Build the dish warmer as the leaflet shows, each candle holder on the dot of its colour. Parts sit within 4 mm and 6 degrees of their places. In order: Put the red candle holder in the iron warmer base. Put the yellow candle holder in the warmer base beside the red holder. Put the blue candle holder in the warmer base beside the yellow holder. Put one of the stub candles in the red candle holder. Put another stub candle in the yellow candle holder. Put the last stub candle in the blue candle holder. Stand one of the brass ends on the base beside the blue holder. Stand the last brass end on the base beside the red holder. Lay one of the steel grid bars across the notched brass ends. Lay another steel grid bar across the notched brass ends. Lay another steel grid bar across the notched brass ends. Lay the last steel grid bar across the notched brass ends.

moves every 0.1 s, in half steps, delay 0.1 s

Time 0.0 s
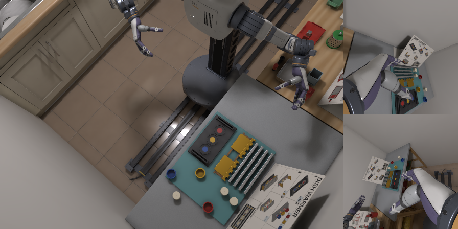C570 R458767430589525463455537418096t515488623i521606624m504606625r487607622l472604602e399799527 L598786364426525438433464565096t515512623i521394624m504394625r487393622l472396602e627831460

hold
R500498500 L500498500
R500490500e500490500 L500490500e500490500
R500478500e500478500 L500478500e500478502
R500468500e500468502 L500468500e498468502
R500460500e500460500 L500460500e500460500
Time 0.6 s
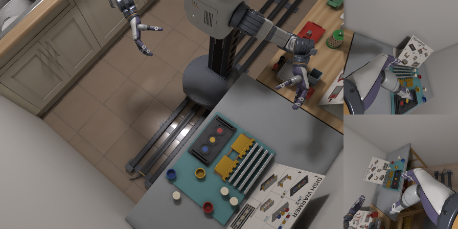C570 R458763430589525463455537418096t515488623i521606624m504606625r487607622l472604602e399795527 L598783364426525438433464565096t515512623i521394624m504394625r487393622l472396602e627827460

R500452500e498454498 L500452500e505454497
R500448500e497452493 L500448500e507452493
R500452500e499456496 L500454500e503456496
R500460500e500460500 L500460500e500460500
